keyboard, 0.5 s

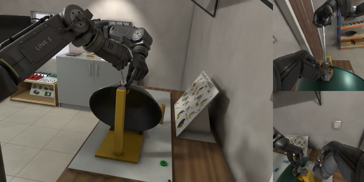R -41 135 630, 11 70 71, 99 1 -17, 0, tips 15 29 90, 16 46 92, 5 37 56, -8 35 50, -18 34 45. L -12 226 742, -39 91 -17, -38 1 92, 1, tips 14 -31 105, 13 -50 106, 5 -38 53, -8 -36 47, -19 -35 43. Base. Camera 538, 3 33 94, 100 -8 0

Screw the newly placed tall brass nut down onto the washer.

L> z5 thumb 0 4 0 index -1 -3 0 middle 0 1 2 ring 0 1 2 little 0 1 2
